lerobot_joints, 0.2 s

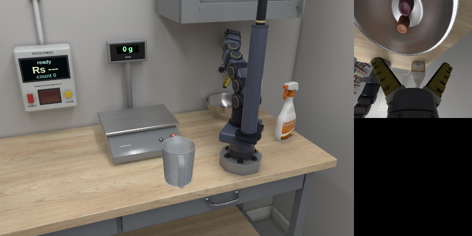R joints 44 23 15 8 -21 33 -34, 158 -443 162, -28 28 -92, -60 -80 -6, 88. Camera -245 1134 721, 38 -82 -42, -91 -42 1
{"j1.pos": 43.9, "j2.pos": 22.6, "j3.pos": 15.5, "j4.pos": 7.7, "j5.pos": -21.3, "j6.pos": 33.1, "j7.pos": -33.9, "grip.pos": 100}

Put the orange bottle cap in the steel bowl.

{"done": true}
